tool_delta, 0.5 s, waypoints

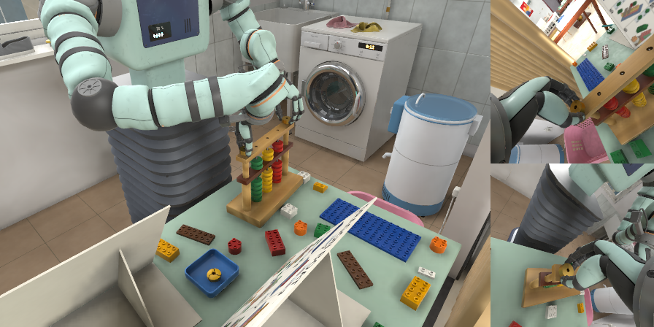R -9 390 649, 0 100 -1, -25 1 97, 18, tips 11 24 104, 21 55 105, 6 54 105. L 102 391 803, 1 100 1, -83 0 56, 19, tips 13 -23 104, 20 -55 105, 5 -54 105. Base. Camera 1320, -1 55 83, 100 3 0

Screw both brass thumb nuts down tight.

R502500498499500622486t504516495i498493498m499495498 L500500499499501623485t501484495i499508498m500507497
